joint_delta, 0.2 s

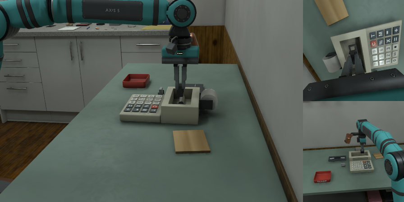R joints -8 21 73 0 86 -80, 858 109 108, -1 0 -100, -100 3 1, 9. Camera 902 -825 412, -14 92 -36, 99 13 -3

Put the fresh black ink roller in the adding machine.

R501499511500490499491
